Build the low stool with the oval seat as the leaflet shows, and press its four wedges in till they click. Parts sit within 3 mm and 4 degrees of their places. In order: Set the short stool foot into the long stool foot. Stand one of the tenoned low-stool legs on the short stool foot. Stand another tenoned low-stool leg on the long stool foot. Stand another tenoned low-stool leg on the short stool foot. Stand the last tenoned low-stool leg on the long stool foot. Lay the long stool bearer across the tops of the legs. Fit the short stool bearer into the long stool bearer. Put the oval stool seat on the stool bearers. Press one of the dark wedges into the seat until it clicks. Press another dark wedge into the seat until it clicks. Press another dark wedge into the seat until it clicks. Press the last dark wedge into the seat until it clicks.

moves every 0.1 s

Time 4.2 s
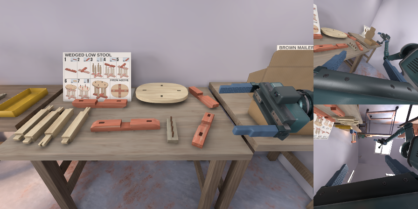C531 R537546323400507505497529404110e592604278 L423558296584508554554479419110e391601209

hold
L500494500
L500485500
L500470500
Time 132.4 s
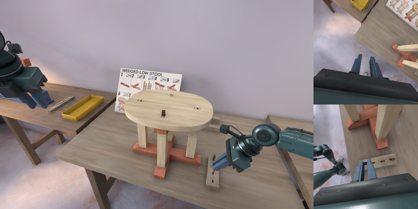C531 R551621340453587514531501595010e624559276 L408561349493594534599504511024e380529265

R477457461
R474459460
R472459460
R469458466500498501500
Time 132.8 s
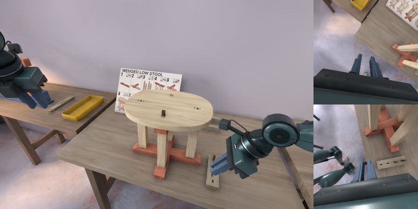C531 R541603323453587514531501595010e627550271 L408561349493594534599504511024e380529265

R465455473
R461454483e484521533
R458454492499499500500e471526551
R457455501
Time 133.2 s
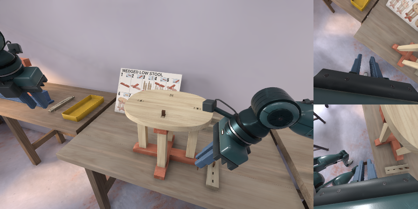C531 R524583317453587513529501596010e620557284 L408561349493594534599504511024e380529265

R456456509500499500500
R455457516500498500500
R456460521
R458463528
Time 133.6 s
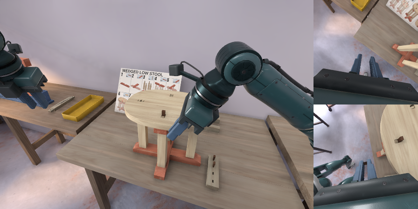C531 R505565325454588512527501596010e597558309 L408561349493594534599504511024e380529265

R459467534501499501500
R464473541
R468479548
R475488555501499500500
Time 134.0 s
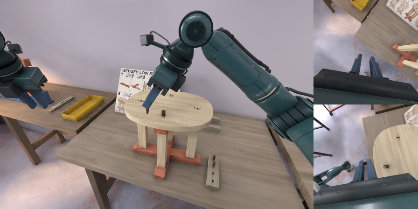C531 R490555343454588512526501597010e577551320 L408561349493594534599504511024e380529265

R481496560
R486504563501500501500
R490509563
R492514560
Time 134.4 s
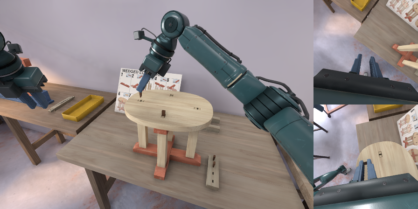C531 R484556369453588511525501597010e563546323 L408561349493594534599504511024e380529265

R494518554
R496522538
R499521519
R501515507501500500500
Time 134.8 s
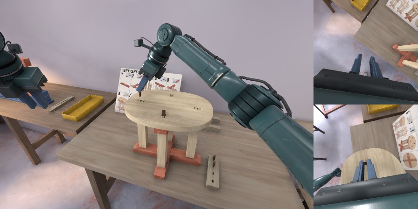C531 R482564382453587512525500597010e554545324 L408561349493594534599504511024e380529265

R502506503
hold
hold
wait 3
R501501500
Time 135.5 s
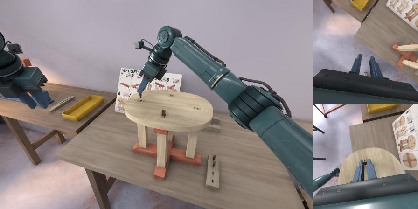C531 R482565382453587512525500597010e554546324 L408561349493594534599504511024e380529265

hold
hold
hold
R499507499
R499515499500500499500e503506500
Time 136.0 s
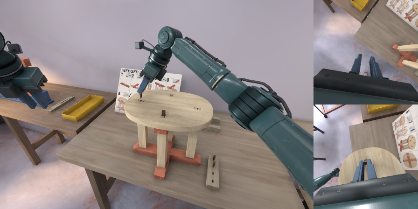C531 R482566382453587512525500597010e554547324 L408561349493594534599504511024e380529265

R499519499e505509499
R499517500e504509499
R500517500e504509499
R500514500
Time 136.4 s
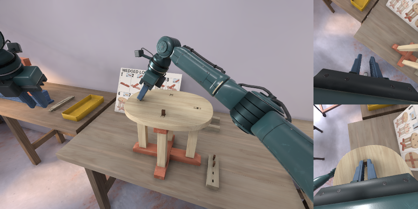C531 R482572382453587513525500597010e556550324 L408561349493594534599504511024e380529265

R500514500
R500513500
R500506500
R500499500
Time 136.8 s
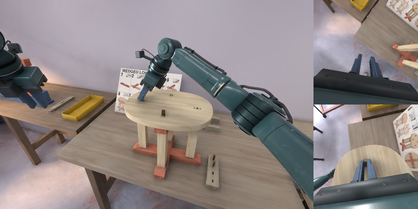C531 R482572382453587513525499597010e557550324 L408561349493594534599504511024e380529265

R500498500
hold
hold
R500498500500500500514
